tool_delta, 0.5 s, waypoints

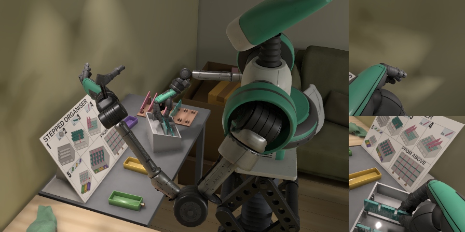R -39 1026 1531, -1 93 -38, -99 -7 -15, 0, tips 15 39 125, 24 52 126, 7 53 125, -10 42 56, -22 41 51. L -210 587 1157, 26 -17 95, 95 -13 -28, 96, tips 15 12 123, 21 -106 124, 4 -106 125, -13 -107 122, -28 -104 102. Base. Camera 1920, 1 55 84, 100 -1 0

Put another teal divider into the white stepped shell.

R494499515500500500500t502518492i497490496m499491496r500500500l500500500 L500499500
